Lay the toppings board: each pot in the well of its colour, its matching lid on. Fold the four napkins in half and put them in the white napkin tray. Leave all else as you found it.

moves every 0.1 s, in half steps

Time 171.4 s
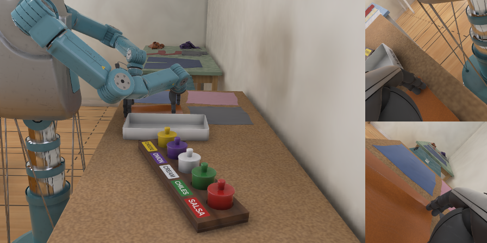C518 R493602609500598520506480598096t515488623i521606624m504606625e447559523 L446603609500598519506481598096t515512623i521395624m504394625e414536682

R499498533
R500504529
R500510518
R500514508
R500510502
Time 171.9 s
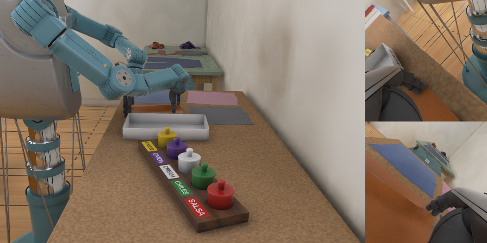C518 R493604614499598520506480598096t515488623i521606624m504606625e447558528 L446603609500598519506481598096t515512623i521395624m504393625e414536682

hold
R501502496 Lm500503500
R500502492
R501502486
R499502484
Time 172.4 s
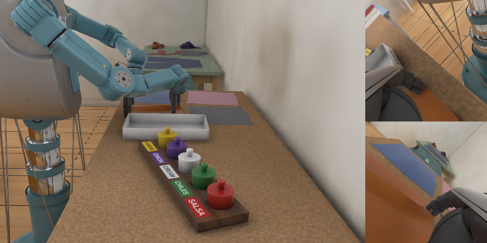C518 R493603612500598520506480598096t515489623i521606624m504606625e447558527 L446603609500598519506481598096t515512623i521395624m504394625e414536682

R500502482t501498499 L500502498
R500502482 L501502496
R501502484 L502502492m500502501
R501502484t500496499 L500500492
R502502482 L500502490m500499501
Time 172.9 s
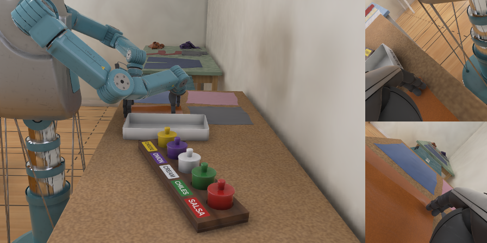C518 R493604608500598519506481598096t516489623i521606624m504606625e446560523 L446603607500598519506481598096t515512623i521395624m504398626e415536681

R502502482 L500502490m500497500
R501502484t500497499 L501502488m500495500
R501502486 L501502488m500493499e512496492
R501502488 L500502490m500492499
R500502492t499498499 L500502492m500490499
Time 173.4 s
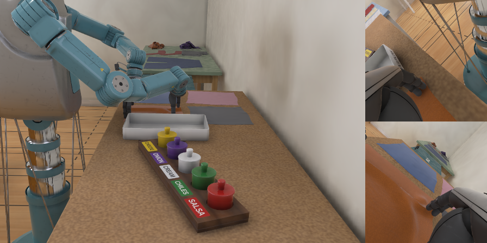C518 R493604604500598519506481598096t516488623i521606624m504606625e446561520 L446603605500598519506481598096t515512623i521395624m505398626e417536680

hold
Lm499491498
Lm499491498
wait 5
Lm500496499
Lm500497500
Rt500499500
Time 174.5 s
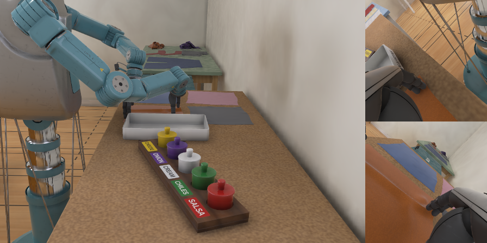C518 R493604604500598519506481598096t515487623i521606624m504606625e446561519 L446603605500598519506481598096t515512623i521395624m504392625e417536680

Lm500498500
hold
Lm500498500
hold
hold
Lm500499500
hold
hold
Rt499500500 Lm500499500
hold
hold
Lm500499500
Lm500500499
Lm500500499
Lm500501500
Lm500500501
hold
Lm500500501
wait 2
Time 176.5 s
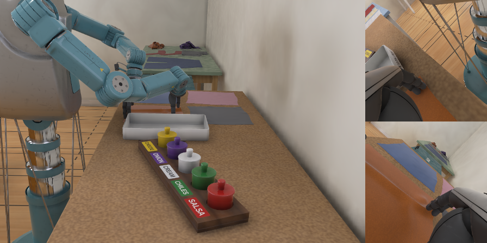C518 R493604604500598519506481598096t515487623i521606624m504606625e446561519 L446603605500598519506481598096t515512623i521395624m504393626e417536680

hold
hold
hold
hold
Rt499501500 Lm501500500
hold
hold
L500502500
hold
Lm500501500
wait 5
Rt499502500
hold
Rt499503501
Rt500503501
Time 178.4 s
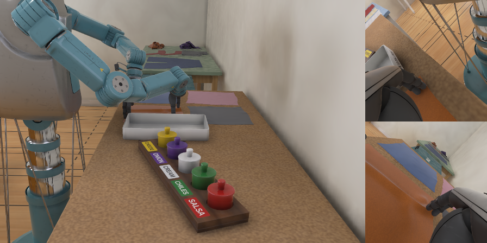C518 R493604604499598519506481598096t515488622i521606624m504606625e446561519 L446603605500598519506481598096t515512623i521395624m504394625e417536680

Rt500504501
hold
Rt500504501 Lm501500500
Rt501504501
hold
R500500500 L500500500
R500494500 L500494500
R500488502t501502500 L500488502
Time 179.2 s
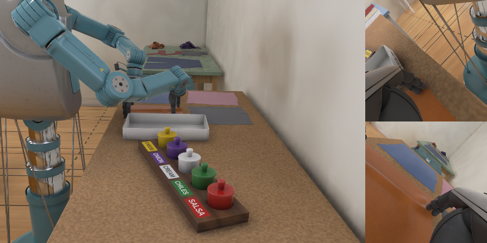C518 R493603604499598519506481598096t516493624i521606624m504606625e446561519 L446602605500598519506481598096t515512623i521395624m505394625e417536680

R501486506498500500500t500497500 L501486504498498500500
R502488511494498499500t499495499 L502488509494498499500m499500500
R500494518490496500500 L503494515490496500500
R501498523488494499500 L504500517488496499500
R501500523488494499500 L504504517486496499500
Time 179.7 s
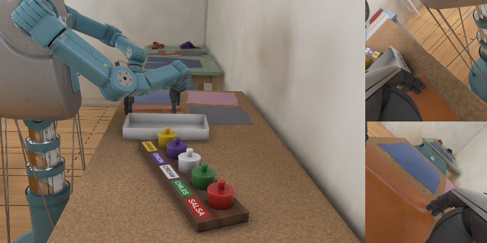C518 R494601607500599512503488599096t515488623i521606624m504606625e449558524 L446601608500599512503488599096t515512623i521395624m504394625e413535683

R502502521486496499500 L504504517486496499500
R502502521486496499500 L504502519488494499500
R499502522488496499500 L504504519488494499500
R500506518490496498500e510474529 L503510515490496500500
R501512513492496498500e508478520 L502514511492498498500
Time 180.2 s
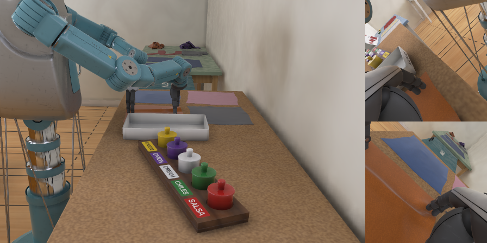C518 R494602612500600501499499600096t515488623i521606624m504606625e451551533 L447602611500600501499499600096t515512623i521395624m504394625e407536688

R501520504e504488511 L501520504496498499500
R500522502e501496504 L500522502
R500518500e502498500 L500518500
R500512500e502498500 L500510500
L500504500
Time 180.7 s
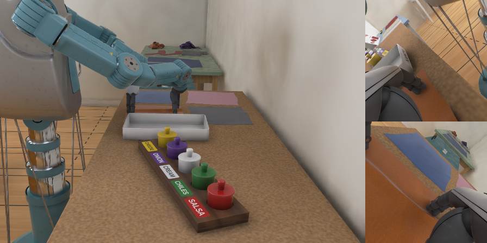C518 R494606613500600501498499600096t515488623i521606624m504606625e452549534 L447606612500600500499500600096t515512623i521395624m504394625e406538688

L500504500
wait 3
Lm500499501
hold
Rt500505502i500494501m500497500 Lt500492502i500507502m500504501
Rt500511502i500488501m500492500 Lt500486502i500513502m500509500
Rt500514501i500485501m500488500 Lt500485501i500515501m500511500
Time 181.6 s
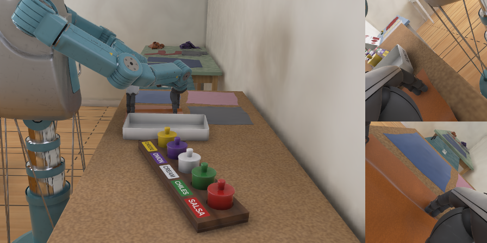C518 R494606613500600501498499600092t515493624i521596625m504603625e452549534 L448606612500600499498501600088t515504624i521404626m504397625e405538688

Ri500494500m500487500 Lt500493500i500506500m500512500
Ri500495500m500488500 Lt500496500i500503500m500512500
Rm500494500 Lt500494500i500503500m500503500
Rt500496499i500498500m500499500 Lt500483500i499511500m500505500
Rt501508501i500490500m500492500 Lt501473498i499518499m500508500
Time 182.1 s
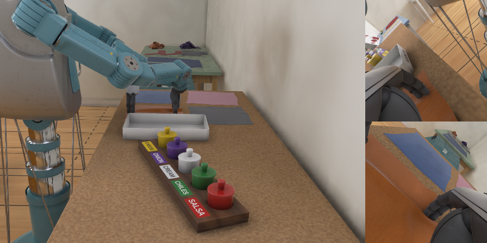C518 R494606613500600501498499600077t515499625i521589625m504593625e452549534 L448606612500600500498500600068t515493624i521413626m504406625e406538688

R500504498t501520501i500483499m500488500 Lm500509500
Rt501527500i499481499m500487500 Lt501484498i500512499m500508500
Rt501523499 Li500509499m500508500
Rt501514499i500495500m500495500 Lt500501501m500507500
Rt501507498m500495500 Lt499503501i500503500m500506500
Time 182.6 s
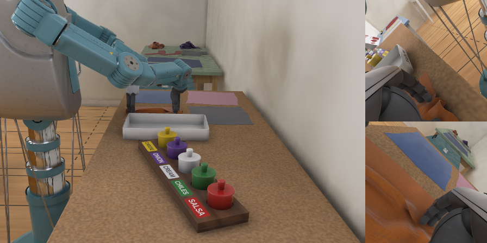C518 R494606612500600499498501600044t515515625i521570625m504579625e452549534 L447606611500600499499501600037t516474623i520429624m504415625e406538688

Rt500506499i500498500m500493500 Lt499503501m500505500
Rt500504499i500498500m500494500 Lt499503501m500505500
Ri500498500m500494500
Lt500503500
Rt500501500 Lm500503500
hold
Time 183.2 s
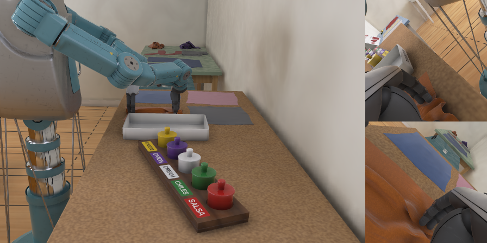C518 R494606613500600500498500600038t515517624i521567625m504572625e452549534 L448606611500600499499501600038t515477624i520428625m504418625e406538688

hold
Rm500498500
Lt500501501i501500501
Rt500494501i500508502m500506501 Lt500508502i501493502m500497501
Rt500482501i500522503m500521502 Lt500522502i501481502m500485501
Rt501476500i500535500m500529501 Lt500531500i500469500m500477500
Rt501479498i500533498m500526500 Lt500528498i500471498m500479499
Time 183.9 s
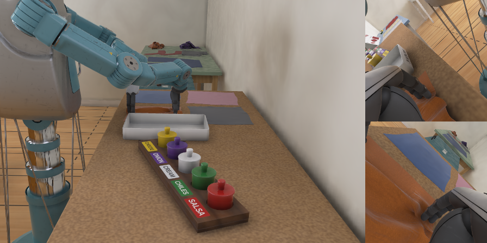C518 R494605612500600501498499600078t515497625i520589628m504593627e452549534 L447606612500600500498500600081t515501626i521409628m504401626e406538688

Rt500486497i501529494m500524497 Lt500519496i500473495
Ri501517494m500520496 Lt500508497i500482493
Ri501506498m500519496 Lt500502499m500494499
Ri500501500 Li500497499m500493500
Ri500497501m500499501 Li500502501m500493500
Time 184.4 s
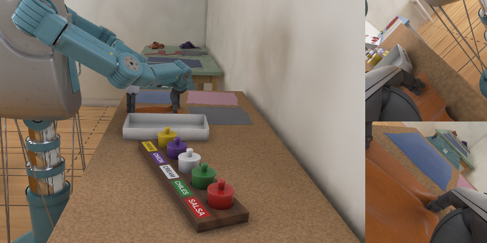C518 R494606613500600500498500600096t515488623i521607624m504617622e452549534 L448606612500600499498501600096t515512623i521392623m504396625e405538688

Rm500492502 Lm500493499
Rm500491502
Rm500492502 Lm499494499
Rm500493502
Lm499497500
Rm500494501
Lm500498500
Lm500499500
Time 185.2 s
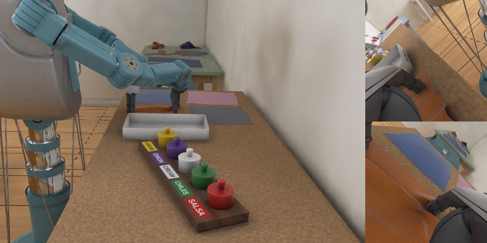C518 R494606613500600501498499600096t515488623i521606624m504607625e452549534 L448606612500600499498501600096t515512623i521394624m504392625e405538688

Rm501495501
hold
Rm501494502 Lm500500501
hold
hold
Rm500495501
Lm500501500
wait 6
Lm500501500
Rm500495500
hold
hold
hold
Lm500502500
hold
Lm500502501
hold
hold
Rm500497501 Lm500502501
hold
hold
Lm500502501
hold
hold
hold
Rm500497501 Lm501503500
hold
hold
Rm500498501
hold
hold
Lm500503501
hold
hold
hold
hold
hold
Rm499498500
hold
hold
hold
hold
hold
Rm500498500
hold
hold
Rm500498501
hold
hold
hold
hold
hold
Rm500499501
hold
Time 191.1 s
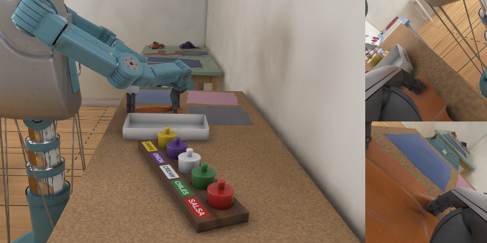C518 R494606612500600501498499600096t515488623i521606624m504606626e452549534 L448606612500600499498501600096t515512623i521394624m504394625e405538688

hold
hold
hold
hold
hold
hold
Rm500499500
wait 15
Lm500503501
hold
hold
Rm500498500
hold
hold
hold
hold
hold
Rm500498501
hold
Lm500503500
hold
hold
hold
hold
Rm499498501
hold
hold
hold
Lm501503501
hold
hold
Rm500499500
Lm500503501
hold
hold
Lm500503501
hold
hold
hold
Rm500499501
hold
hold
hold
hold
hold
hold
Rm500499500
hold
hold
hold
hold
hold
hold
hold
R487486505492510500500 L503488507496500501500
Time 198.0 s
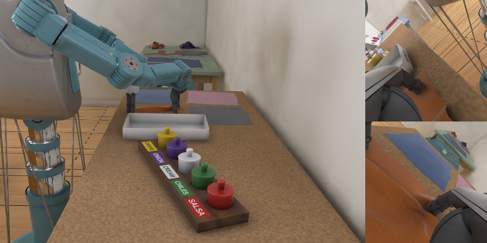C518 R494606612500600500499500600096t515488623i521606624m504607625e452549534 L447606612500600499499501600096t515512623i521394624m504394626e405538688

R475472511485518501500 L506474511490500500500
R474466527482524498500 L505468524484500499500m500500499
R479474538480526498500m500501500e504472536 L499476531482500500500m500498499
R486492538484524497500e504470540 L499496533485500501500
R492512529490520498500e499478531 L501512525490500500500m500498500
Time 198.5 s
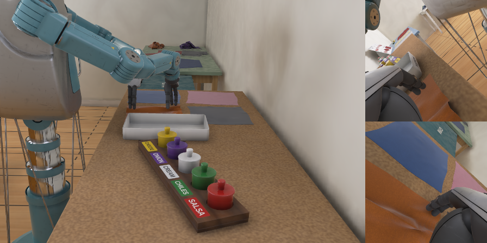C518 R489601619500599485520514597096t515488623i521606624m504606626e453546538 L448601618500599486498514599096t515512623i521394624m504394625e399537692

R495520513496512499500e498490518 L499520512
R497520503e499496506 L499522504
R500512500
R500506502 L500506500
R499504504 L501502504
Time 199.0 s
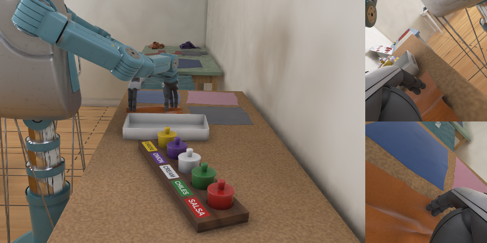C518 R488604621500599485524515596096t515488623i521606624m504605626e453544541 L448604619500599484499516599096t515512623i521394624m504394625e398539692

R498504508 L500502508
R499504512e501488515 L501502515
R499504516e502482519 L500502518
R499504516m501505499e497484522 L500502518
R498504518m501507499e495486523 L500502518t500503499
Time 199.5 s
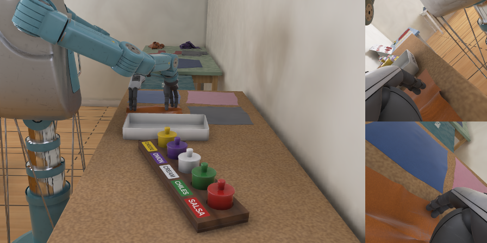C518 R488604624500599485524515596096t515488623i521606624m504603626e453541544 L448604622500599485498515599096t515511623i521394624m504394625e397538693

R498504518m501508499e493486525 L500502518
R498504518m501507499e493488525 L501502516
R498504518m501508499e491488525 L501502516t501503498
R499504516m501507499e491488525 L499502516t500502499
R497504514m501508499e491488523 L499502514t501501499
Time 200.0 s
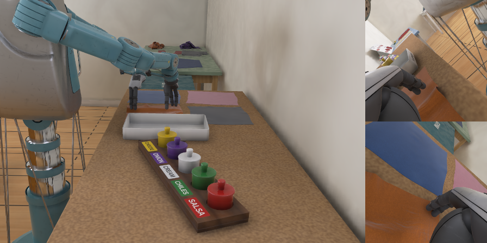C518 R488604628500599485524515596096t515488623i521606624m504604625e451538550 L448604626501599485498515599096t515513622i521394624m504394625e395538694

R498502510m501508499 L500500510t501498501
Rm501508499 Lt501496501
R500504502 Lt500498502
R498504502m500505499 Lt499500501
Lt499502500
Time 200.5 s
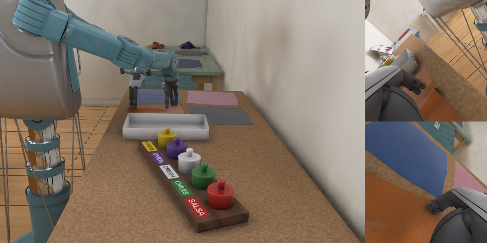C518 R488604629500599485524514596096t515487623i521606624m505608625e451537552 L448604627500599485498515599096t516511623i521394624m504394625e394537694

Rm500504499
hold
Lt499501499
Rm500503500
hold
Rm500502500
hold
Lt501500501
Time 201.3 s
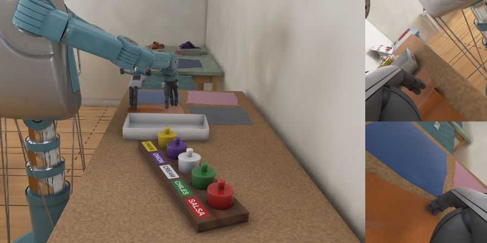C518 R488604629500599485524514596096t515487623i521606624m504608625e451537552 L448604627500599484498516599096t515513622i521394624m504394625e394537694

Rm500502500
Rm500501500
hold
hold
hold
Rm500501500
hold
hold
Rm500500501
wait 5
Rm500500499
Lt500499500
hold
hold
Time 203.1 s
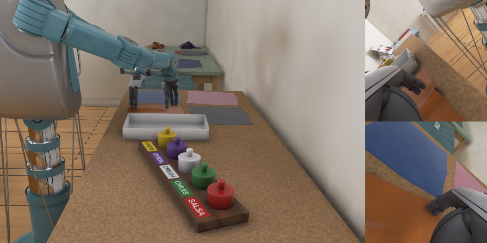C518 R488604629500599485524514596096t515487623i521606624m504607625e450537552 L448604627500599485499515599096t515512623i521394624m504394625e394537694

hold
Rm500499501
Lt500501500
hold
Rm501499501
hold
hold
Rm501499500
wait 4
Rm500498500 Lt500499500
Rm500498501
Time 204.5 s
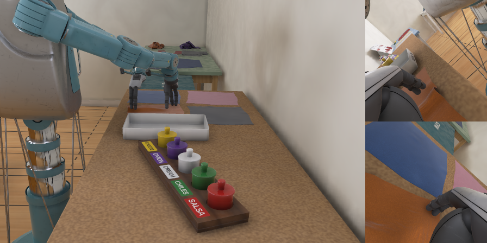C518 R488604629500599485524514596096t515487623i521606624m504607625e450537552 L448604627500599484498516599096t515512623i521394624m504394625e394537694

hold
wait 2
Lt500501500
hold
hold
Rm501498500
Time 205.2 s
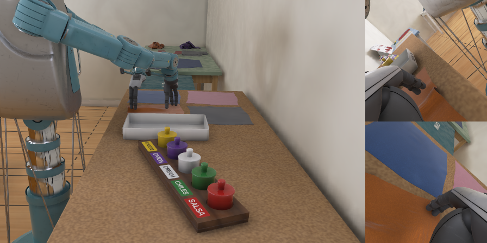C518 R488604629500599485524514596096t515487623i521606624m504607625e450537552 L448604627500599484498516599096t515512623i521394624m504394625e394537694

hold
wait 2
R498496498t500509501i500493501m500495500 L500496500t500497501i500504501m500503500
R498488498t500515501i500487501m500490500 L500492502t500491502i500509502m500509500
R500476498t500515501i500486501m500487500e516480491 L500486502t500489501i500512501m500512500
R500470498t500508500i500495500m500488500 L500482500t500489500i500512500m500512500
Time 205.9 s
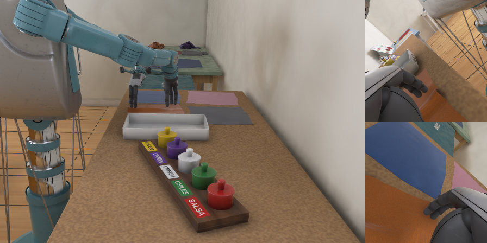C518 R488600629500599485524515596076t515502624i521592625m504595625e452535551 L448602627500599484498516599083t515503625i521405626m504404625e394537695

R503474495500496500500t500504500i500496500m500494500 L502478498t500498500i501500500m500501500
R504482493502492500500t500503500i500498500m500500501 L501478496t500488501i500506501m500504500
R507492487506490501500t500501500m500498500 L501484494t500496500i500503500m500504500
R507498485508488502500m500498500 L500488490502500500500t500491500i500506500m500504500
R510502482506486501500 L502492482506498501500t501483499i500510500m500506500
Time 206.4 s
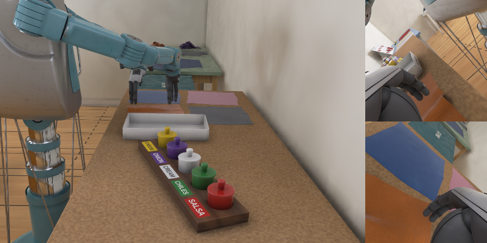C518 R489597626501599489516511598070t515505624i521590625m504590625e455534546 L448598626500599486498514599066t515492625i521412626m504410625e394535695

R510502484506486501500e510500482 L503496478508496502500t500502500i500498500m500501500
R510502482506486501500e510498482 L503500476508496500500i500497499
R510502484508486502500e508500483 L501502476506496499500
R510502484508486502500 L504500474506496499500
R510502484506488501500 L502502474508496502500
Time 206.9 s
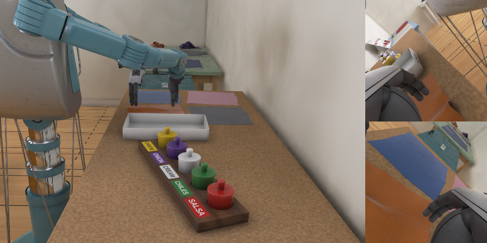C518 R492598622501600495503505600070t515505624i521590625m504590625e457534541 L449598620501600493495507600069t515495625i521411625m504411625e398535694

R510502482506488501500 L503502476508496502500e523494491
R510502482506486501500 L503502476508496500500
R507502485506488501500e506500493 L503500478506496499500
R506502489504490501500e505494495 L500500482506496501500
R506500491504492501500 L501500488
